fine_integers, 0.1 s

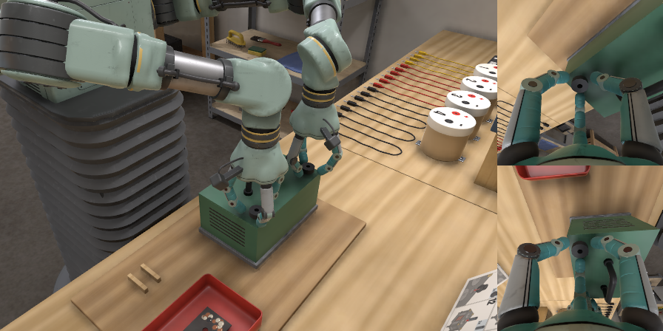R 554 -35 142, 0 0 -100, -83 56 0, 38, tips 0 -27 146, 23 14 146, -23 13 146. L 553 137 141, 0 0 -100, -15 -99 0, 37, tips 0 26 146, 23 -13 146, -23 -14 146. Base. Camera 869 -458 632, -50 63 -60, 77 63 2
55431,-3456,14191,14749,-27699,-49,3797,0,-2698,14621,2344,1379,14635,-2321,1337,14650,55315,13741,14123,31316,-2389,-67,3740,0,2632,14615,2338,-1347,14646,-2306,-1366,14645,0,0,0

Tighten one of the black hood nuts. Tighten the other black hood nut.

55476,-3476,14224,22443,-22029,8,3855,0,-2704,14631,2405,1408,14626,-2282,1313,14663,55300,13765,14082,30616,7230,39,3748,0,2627,14613,2355,-1349,14641,-2331,-1376,14588,10,12,2
